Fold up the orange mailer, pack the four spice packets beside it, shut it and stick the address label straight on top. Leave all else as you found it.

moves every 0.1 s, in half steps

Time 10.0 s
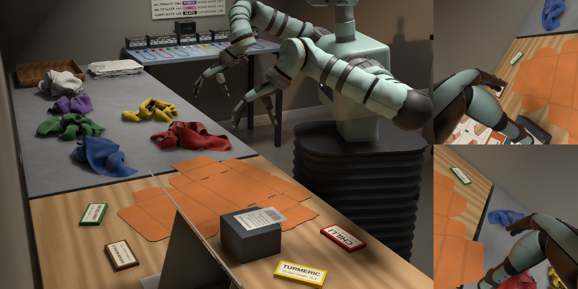C521 R493609627500600500400500496081t513490603i518589604m503590605e524549701 L521603539500600500600500504080t513510603i518411604m503411605e606585509

R503496504 L503496504
B500499504
R501498503 B500497513
B500494526
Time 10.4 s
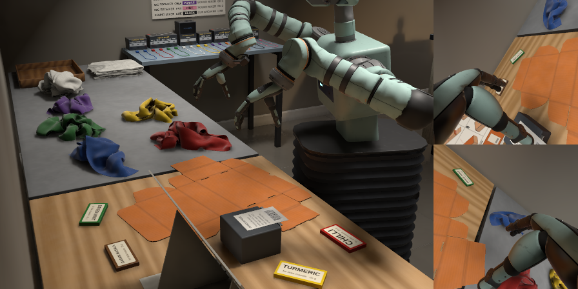C521 R493609624500600500400500493081t513490603i518589604m503590605e523549700 L523603538500600501600500507080t513510603i518411604m503411605e608585510

B500492539
B501489550
R504496502 L504496502 B501487559
B501486566
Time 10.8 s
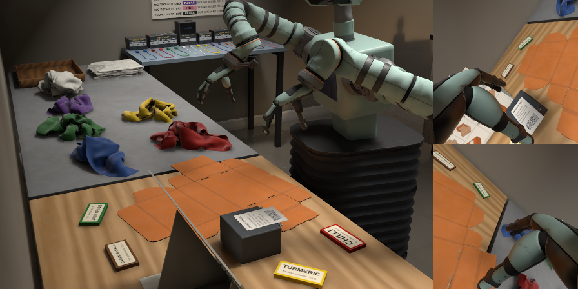C521 R497609610500600500403500477081t513490603i518589604m503590605e515549691 L541603530500600501597500523080t513510603i518411604m503411605e627585515

B501485571
B501484574
B501484574
B501484571
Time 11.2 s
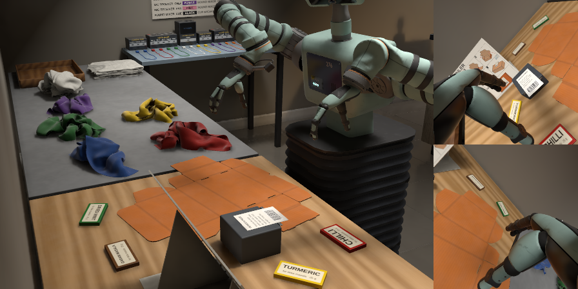C521 R506609594500600500409500458081t513490603i518589604m503590605e506549675 L565603524500600501591500542080t513510603i518411604m503411605e655585529

B501485566
B501487559
B501489550
B500492539
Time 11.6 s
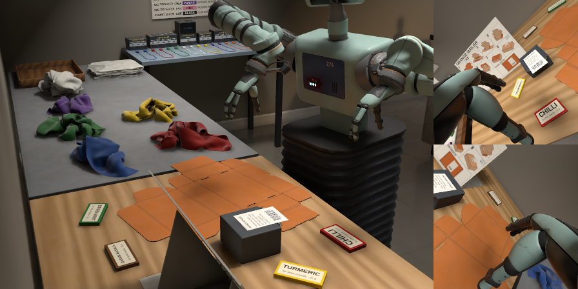C521 R517609581500600500419500441081t513490603i518589604m503590605e502549661 L588603523500600500581500559080t513510603i518411604m503411605e675585544

B500495527
B500497514
hold
hold
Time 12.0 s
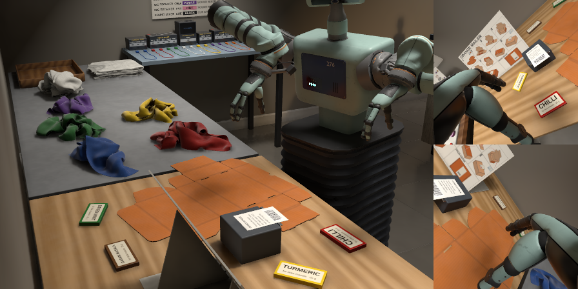C521 R520609578500600500421500438081t513490603i518589604m503590605e501549656 L593603524500600501579500562080t513510603i518411604m503411605e680585549

hold
hold
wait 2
R505500504499500497500
R512504503499502488500
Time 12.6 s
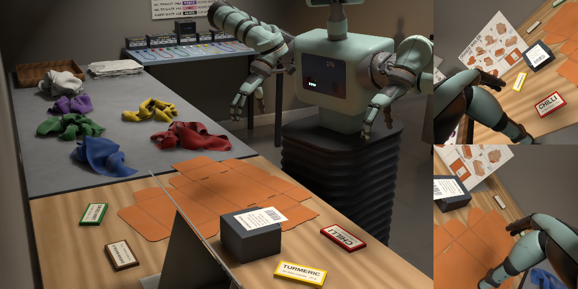C521 R520609578500600500421500438081t513490603i518589604m503590605e501549657 L593603524500600500579500562080t513510603i518411604m503411605e680585549

R522508504499504479500e494512499
R535512505497506468500e492510503
R548516507498508457500e487518505
R558514507496510447500e480532506
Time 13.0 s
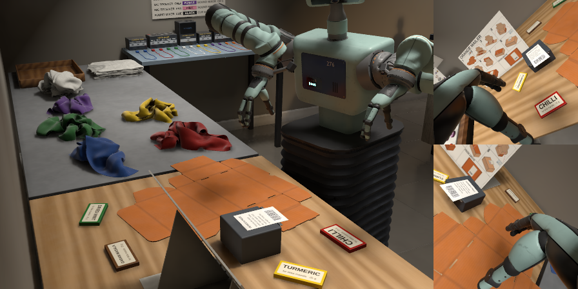C521 R528613578524597498421518442081t513490603i518589604m503590605e499552657 L593603524500600500579500562080t513510603i518411604m503411605e680585549

R569506508496514437500e475538511
R576494507498520424500e474538512
R582480505500526414500e474544512
R581460500502532406500e473550516
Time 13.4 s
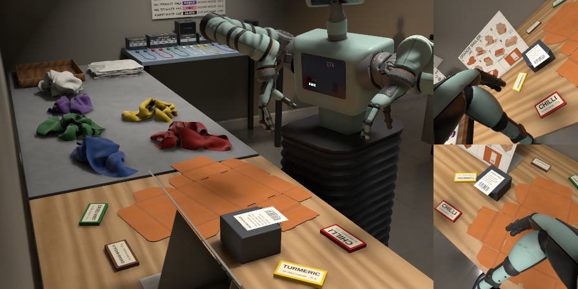C521 R543612579564576491431552450081t513490603i518589604m503590605e494560660 L593603524500600501579500562080t513510603i518411604m503411605e680585549

R572438496506538397500e474550519
R556418493510544388500e474552523
R530402488515550381500e471564529
R498388481523552374500e472568531
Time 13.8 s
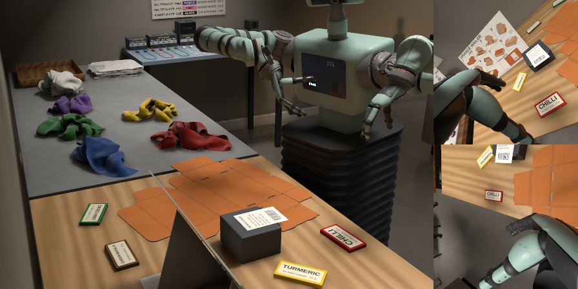C521 R559593575593502462487595473081t513490603i518589604m503590605e488570665 L593603524500600501579500562080t513510603i518411604m503411605e680585549

R460386477528554368500e475570535
R421394474535556364500e478572538
R387414476540554362500e482572543
R359444481545552360500e486574544
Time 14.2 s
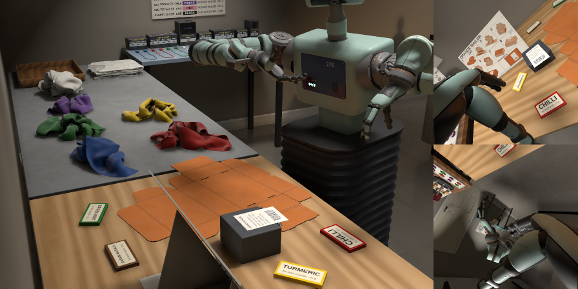C521 R542569568536446424570570484081t513490603i518589604m503590605e483583674 L593603524500600501579500562080t513510603i518411604m503411605e680585549

R341478490549550357500e489574548
R334516502550548355500e492572549
R340550516551544358500e498566552
R355578532551540363500e502562554
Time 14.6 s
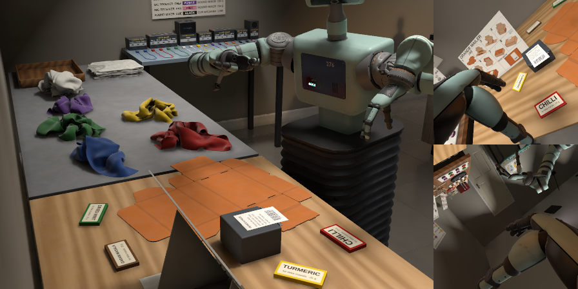C521 R504572567461485409591483463081t513490603i518589604m503590605e481597685 L593603524500600501579500562080t513510603i518411604m503411605e680585549

R381602546550536369500e504558553
R406614560549534375500e507554552
R429614573550536387500e509546553
R445608585553536405500e508534550
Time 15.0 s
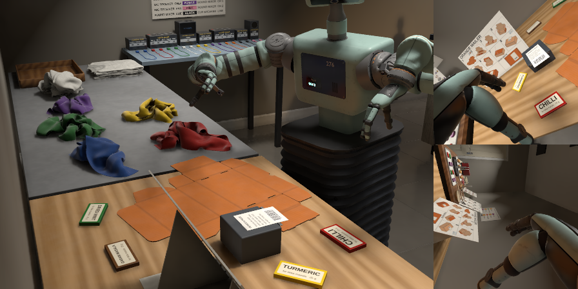C521 R482599580460559430536440429081t513490603i518589604m503590605e483608697 L593603524500600501579500562080t513510603i518411604m503411605e680585549

R461594592552532427500e508524545
R474578594550526448500e507516541
R484560592548520463500e506510534
R492548589545514470500e506506529
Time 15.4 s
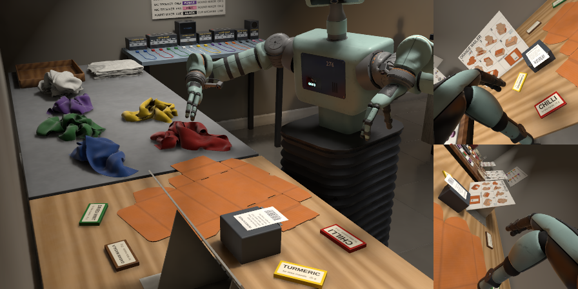C521 R477618601483592465497464407081t513490603i518589604m503590605e484612707 L593603524500600500579500562080t513510603i518411604m503411605e680585549

R497538582540510477500e504504524
R501528573534508483500e503504521
R503522565531504486500e503502517
R503514554525502489500e503500512
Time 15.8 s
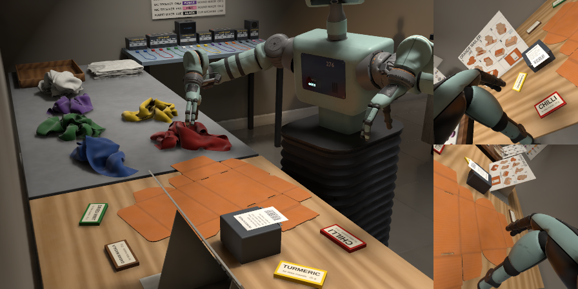C521 R477626616494599487488487402081t513490603i518589604m503590605e486613712 L593603524500600501579500562080t513510603i518411604m503411605e680585549

R503508541519502493500e502500510
R502506529513502495500e500500504
R501502516
R501498507503500499500
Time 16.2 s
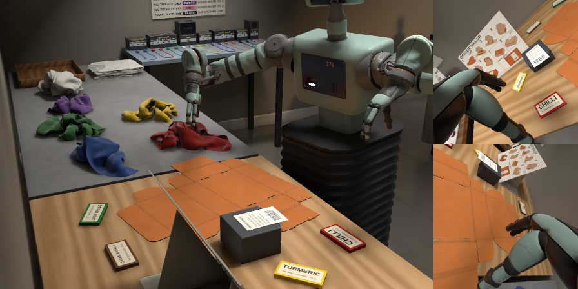C521 R478628624500600500486500401081t513490603i518589604m503590605e486613714 L593603524500600500579500562080t513510603i518411604m503411605e680585549

hold
hold
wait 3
R503496504
hold
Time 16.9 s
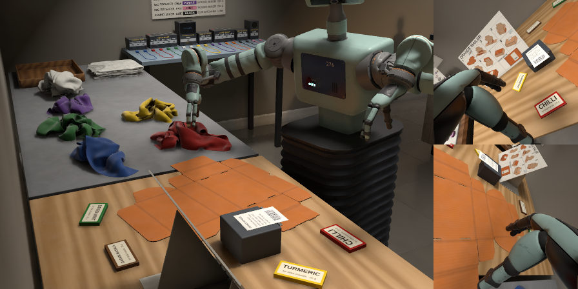C521 R478628625500600500487500401081t513490603i518589604m503590605e486613715 L593603524500600500579500562080t513510603i518411604m503411605e680585549

R501496503
hold
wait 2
L500500500
L497508496501502503500e494518493
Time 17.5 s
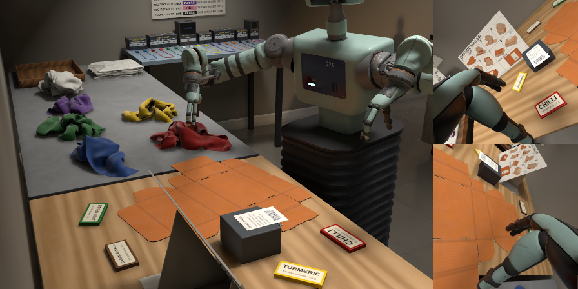C521 R478628625500600500487500401081t513490603i518589604m503590605e486613715 L593603523500600501579500562080t513510603i518411604m503411605e680585549

Re501502498 L491520491505506504500e489536490
L481534489506510505500e480550486
L465544490508514506500e465564480
L444552498508520506500e448572474
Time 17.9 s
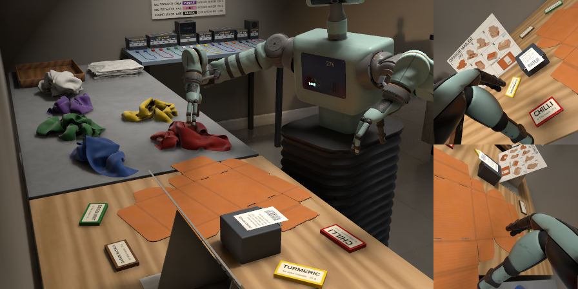C521 R478628625500600500486500401081t513490603i518589604m503590605e486613714 L586612521496600507584500554080t513510603i518411604m503411605e675596546

L422556512508530506500e432576471
L398554530506538507500e409574469
L381546548502542505500e391564469
L372536566496548503500
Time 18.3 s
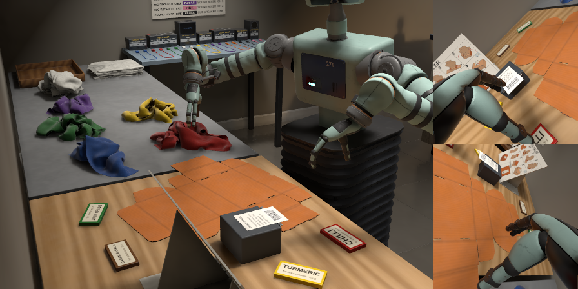C521 R478628624500600500486500401081t513490603i518589604m503590605e486613715 L563624529497599511596500527080t513510603i518411604m503411605e656611539

L373526578492550503500
L385514581488546501500
L407506576487540500500e401502489
L431500563488532501500e424494493
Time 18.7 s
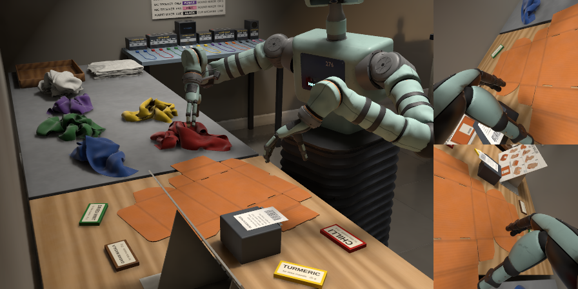C521 R478628625500600500486500401081t513490603i518589604m503590605e486613715 L540628545501600503600500495080t513510603i518411604m503411605e631614535

L457498544491522500500e448496498
L480496524495512502500e473500501
L496496509
hold
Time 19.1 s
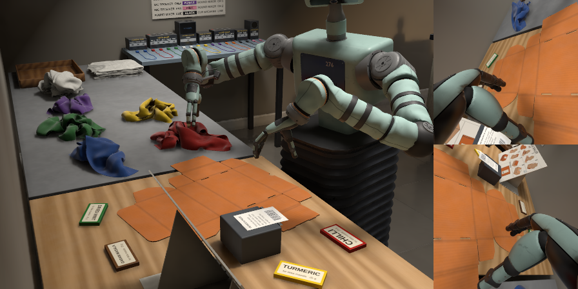C521 R478628625500600500487500401081t513490603i518589604m503590605e486613715 L535628549500600500599500487080t513510603i518411604m503411605e624613535

hold
hold
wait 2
L504494502
hold
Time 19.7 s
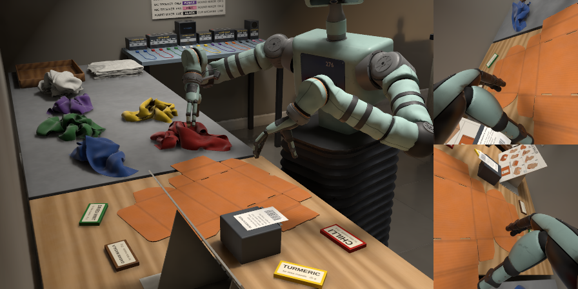C521 R478628625500600500487500401081t513490603i518589604m503590605e486613715 L535628549500600500599500487080t513510603i518411604m503411605e625613535

hold
hold
R502492501e498482504 L502492501e504482497
R504476502e495440515 L503476504e513440491
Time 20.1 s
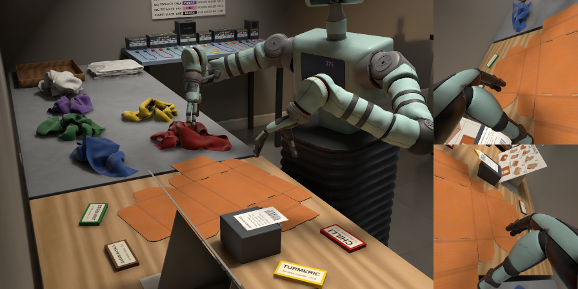C521 R478627625500600500487500401081t513490603i518589604m503590605e486611715 L535627549500600500599500487080t513510603i518411604m503411605e625612534

R503458504e496408522 L505458504e519408491
R503448504e501402518 L505450503e518402495
R503448504e501410512 L504450502e512410499
R502458501e504426506 L502458501e506426501
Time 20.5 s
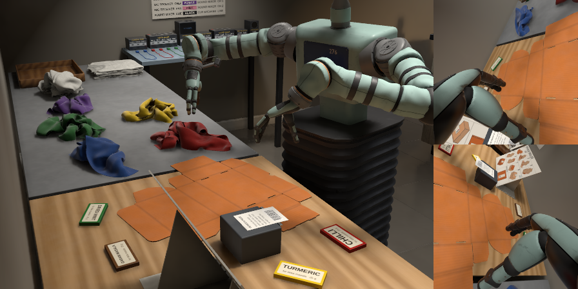C521 R478616625499600500486500401081t513490603i518589604m503590605e485590719 L536616550500600499599500487080t513510603i518411604m503411605e629591533

R498474499e505442504 L499472497e505442504
Re504464502 L498490499e502466501
Le500488500
hold
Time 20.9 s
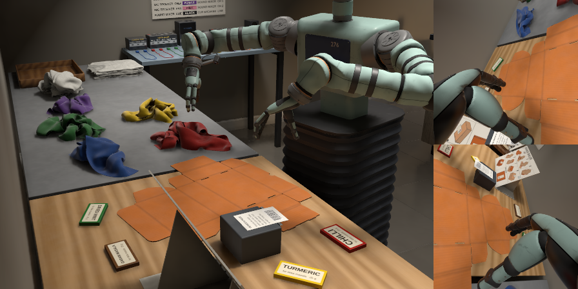C521 R478615625500600500487500401081t513490603i518589604m503590605e486582720 L536615549500600500599500487080t513510603i518411604m503411605e630582533

L502494501500500500500
hold
R501502498497498501500 L500502500499500502500
R489532482491496505500 L481532493498504510500
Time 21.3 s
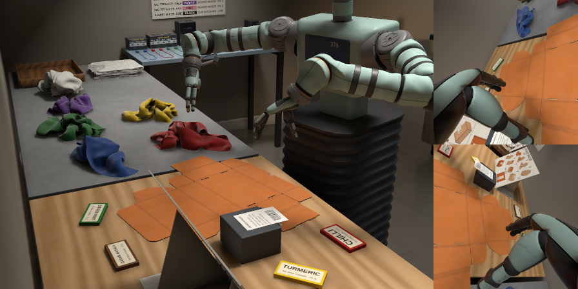C521 R477616624499600498488498401081t513490603i518589604m503590605e486582720 L535616549498600499599501486080t513510603i518411604m503410605e630582533

R475562464484494510500 L458564485494508517500
R470578455481492513500 L449578483492508523500
R468582454480490515500 L449580481491508524500
R470582455478490514500 L451580482491510524500
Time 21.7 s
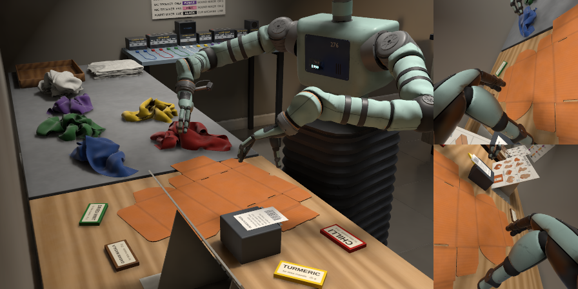C521 R471631615492599487494486401081t513490603i518589604m503590605e488597715 L524631545485599496597514480080t513510603i518411604m503410605e626597537

R472580456478492514500 L450580484492510523500
R472580456480492515500 L450582484491508524500
R473576459480492515500 L455576483492506523500
R485546475 L472546489493504515500
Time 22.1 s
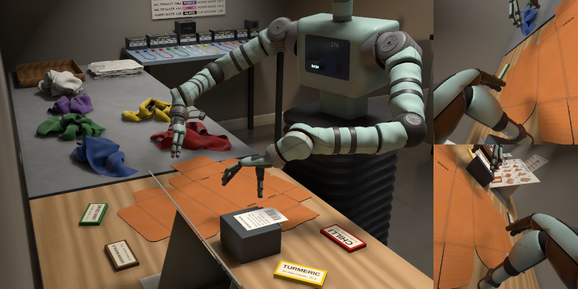C521 R464649605484595471503471404081t513490603i518589604m503590605e494610708 L513649541469595492592528473080t513510603i518411604m503410605e620610544

R496514494496500505500 L492514498
R502498501
hold
hold
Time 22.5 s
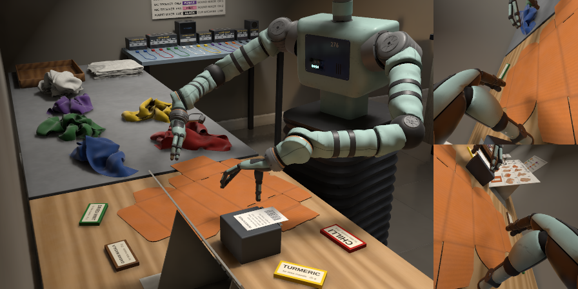C521 R463651604482594470503470405081t513490603i518589604m503590605e494612707 L512651541466594491591530472080t513510603i518411604m503410605e620612545

hold
L498496499
R501496498
L501496503
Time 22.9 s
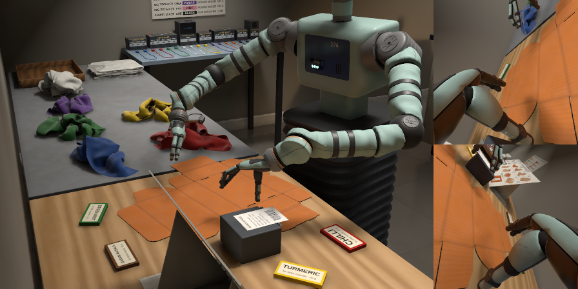C521 R463651603483594470503470405081t513490603i518589604m503590605e494612707 L511651540466594491591530472080t513510603i518411604m503410605e619612545

hold
hold
hold
Le496514509
Le494534523
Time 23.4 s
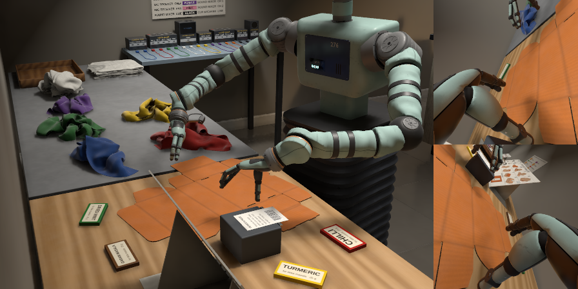C521 R463651603483594470503470405081t513490603i518589604m503590605e494612707 L511651540466594491591530472080t513510603i518411604m503410605e619613546

Le488546534
Le485548542
Le482546544
Le485532533
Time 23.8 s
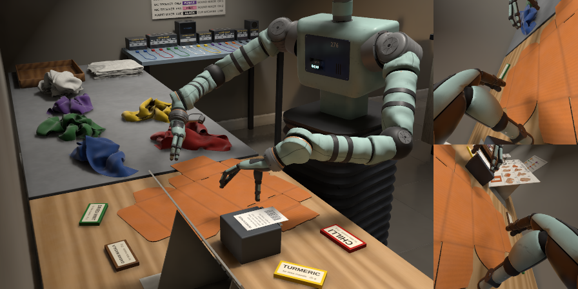C521 R463651603483594470503470405081t513490603i518589604m503590605e494612707 L511651541466594491591530472080t513510603i518411604m503410605e617623554

L502498501500500500500
hold
hold
hold
Re512518492
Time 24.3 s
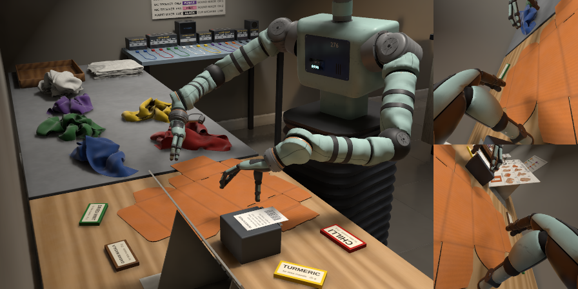C521 R463651603483594470503470405081t513490603i518589604m503590605e494612707 L511651540466594491591530472080t513510603i518411604m503410605e616625556

Re526540488
Re533548482
Re537550477
Re537544473
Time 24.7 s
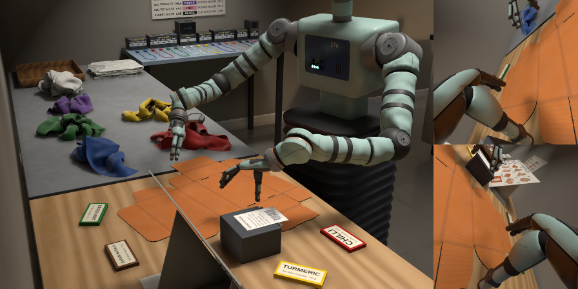C521 R463651603483594469503470405081t513490603i518589604m503590605e501621703 L511651540466594491591530472080t513510603i518411604m503410605e616625556

hold
Re509510491
hold
hold
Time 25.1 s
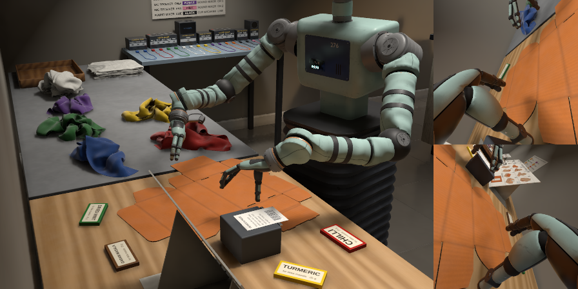C521 R463651603483594470503470405081t513490603i518589604m503590605e504625701 L511651540466594491591530472080t513510603i518411604m503410605e616625556

R501500503 L502500501
R502524505 L504522502
R500546509 L506546501
R500548509 L506550501499498502500
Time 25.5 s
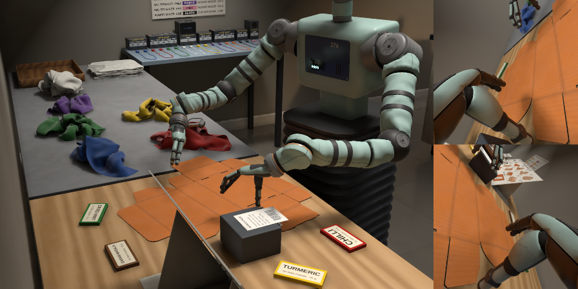C521 R463657604483594470503470405081t513490603i518589604m503590605e506627702 L512656540466594491591530472080t513510603i518411604m503410605e616626557

R500542509497500501500 L506544501
R501536507 L506534501
R502528505500500500500 L505528503
R505520504 L505522504
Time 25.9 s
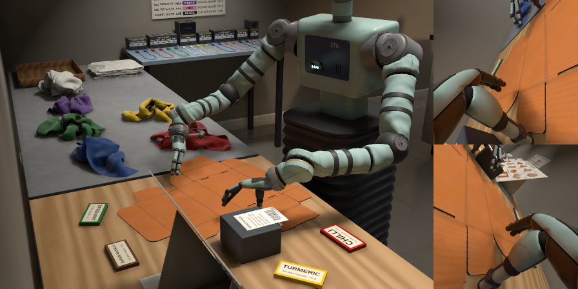C521 R463665605483593469503469405081t513490603i518589604m503590605e508629701 L513665540465593491591531472080t513510603i518411604m503410605e617629560

R505514503 L505516504
R504506502
hold
hold
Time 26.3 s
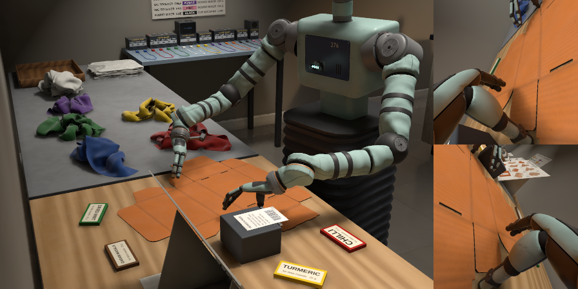C521 R463667606483593469503469405081t512490603i518589604m503590605e509630701 L513667541466593491591531472080t512510603i518411604m503410605e617630561

B499500500
B491503500
Lt501501500 B477507500
Rt503499500 B464511500
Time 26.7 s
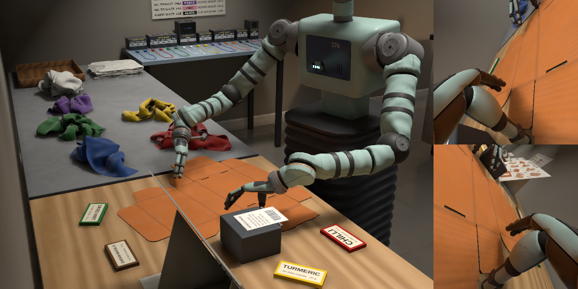C521 R465668606483594469503469405081t508491603i518589604m503590605e513629703 L514668541466594491591530472080t510508604i518411604m503410605e622630562

Rt508497500 L515496505t505504499 B458513500
Rt510497500 Lt506504499 B461512500
B472508500
Rt502499500 Lt501501500 B487504500
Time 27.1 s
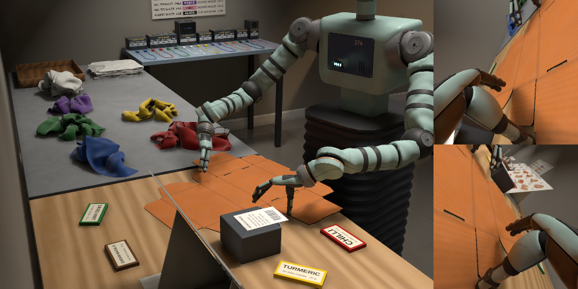C521 R485666614482593469504469405081t515489603i518589604m503590605e529630709 L535666549465593491591532472080t514511603i518411604m503410605e637630569

Rt498500500 Lt499500500
hold
Rt496503501 Lt498497501
Rt493504501 Lt497494502
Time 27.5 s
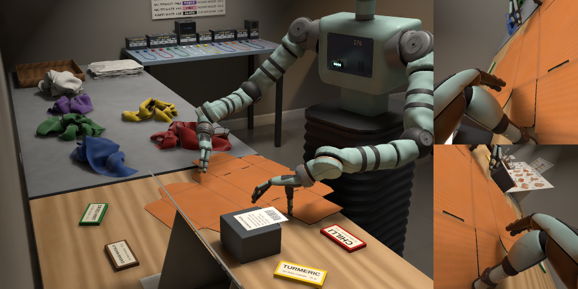C521 R484667613483594470503470405081t519486602i518589604m503590605e529629709 L533667549466594491591530473080t515516601i518411604m503410605e637629569

Rt491505501 Lt496493502
Rt491504501 Lt497494502
Rt492505501 Lt497494502
Lt496493502
